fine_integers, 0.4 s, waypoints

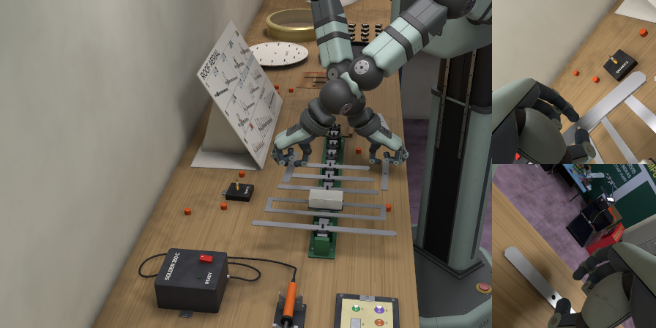R 337 118 826, 0 -1 -100, -71 71 0, 16, tips 14 19 90, 14 59 92, 5 37 62, -8 34 55. L 645 125 940, -1 0 -100, -72 70 1, 6, tips 14 -26 91, 15 -50 92, 5 -38 53, -9 -36 47. Base. Camera 1346 1050 1638, -46 -73 -51, -83 56 -5
33729,11781,82649,11987,-29006,90,1643,1408,1919,9049,1414,5942,9163,548,3702,6225,-831,3422,5525,64542,12550,94041,12181,-28896,-69,565,1423,-2560,9076,1507,-4974,9189,533,-3795,5281,-852,-3606,4710,0,0,0

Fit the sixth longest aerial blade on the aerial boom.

33696,11620,79577,11701,-29150,-6,1660,1410,1901,9049,1416,5948,9159,549,3693,6153,-832,3423,5460,64516,12382,94045,12182,-28892,-69,0,1484,-3151,8830,1554,-4483,8949,533,-3797,5272,-850,-3610,4702,3,14,-1
